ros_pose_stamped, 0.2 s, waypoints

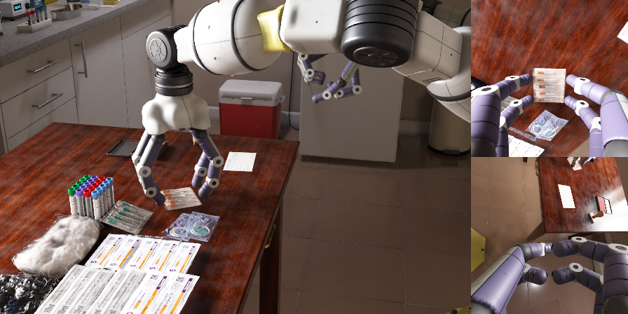R 629 138 119, 24 57 -79, 89 19 41, 0, tips 0 0 234, 29 18 173, -29 18 173, -29 -18 173. L 734 706 30, 0 0 -100, -66 -76 0, 78, tips 29 52 235, 29 -52 235, -29 -52 234, -29 52 234. Camera -50 1769 660, 47 -79 -39, -86 -51 0
right_pose: {position: {x: 0.6294, y: 0.1376, z: 0.1190}, orientation: {x: -0.549, y: -0.769, z: -0.318, w: 0.074}}
right_gripper: {position: 0.0000}
right_thumb: {thumb_x: -0.0003, thumb_y: 0.0001, thumb_z: 0.2344}
right_index: {index_x: 0.0295, index_y: 0.0178, index_z: 0.1733}
right_middle: {middle_x: -0.0295, middle_y: 0.0180, middle_z: 0.1735}
right_ring: {ring_x: -0.0295, ring_y: -0.0180, ring_z: 0.1734}
left_pose: {position: {x: 0.7338, y: 0.7062, z: 0.0304}, orientation: {x: 0.937, y: -0.350, z: -0.001, w: 0.000}}
left_gripper: {position: 0.0780}
left_thumb: {thumb_x: 0.0295, thumb_y: 0.0517, thumb_z: 0.2346}
left_index: {index_x: 0.0295, index_y: -0.0519, index_z: 0.2345}
left_middle: {middle_x: -0.0295, middle_y: -0.0521, middle_z: 0.2345}
left_ring: {ring_x: -0.0295, ring_y: 0.0520, ring_z: 0.2345}

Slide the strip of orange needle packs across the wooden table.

right_pose: {position: {x: 0.6296, y: 0.1375, z: 0.1188}, orientation: {x: -0.549, y: -0.769, z: -0.318, w: 0.074}}
right_thumb: {thumb_x: -0.0003, thumb_y: 0.0003, thumb_z: 0.2343}
right_index: {index_x: 0.0295, index_y: 0.0177, index_z: 0.1731}
right_middle: {middle_x: -0.0295, middle_y: 0.0178, middle_z: 0.1735}
right_ring: {ring_x: -0.0295, ring_y: -0.0177, ring_z: 0.1735}
left_pose: {position: {x: 0.7339, y: 0.7062, z: 0.0214}, orientation: {x: 0.937, y: -0.350, z: 0.000, w: 0.000}}
left_gripper: {position: 0.0782}
left_thumb: {thumb_x: 0.0295, thumb_y: 0.0518, thumb_z: 0.2346}
left_index: {index_x: 0.0295, index_y: -0.0515, index_z: 0.2344}
left_middle: {middle_x: -0.0295, middle_y: -0.0528, middle_z: 0.2351}
left_ring: {ring_x: -0.0295, ring_y: 0.0527, ring_z: 0.2350}
